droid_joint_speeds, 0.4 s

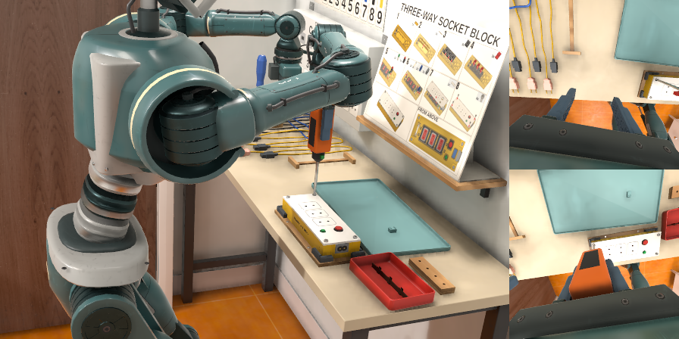R joints 99 -12 -93 63 -80 90 -108, 444 138 206, 1 0 -100, 6 -100 0, 42. L joints 92 67 -86 104 92 -95 27, 443 343 192, 1 0 -100, -17 -98 0, 66. Torso joints 391. Base. Camera -215 -1203 732, 33 86 -39, 94 -33 6

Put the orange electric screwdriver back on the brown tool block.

[0.08, 0.01, 0.06, 0.00, 0.04, 0.07, -0.03, 0.73, 0.00, 0.00, 0.00, 0.00, 0.00, 0.00, 0.00, 0.40, 0.001, 0.000, 0.000, 0.000]
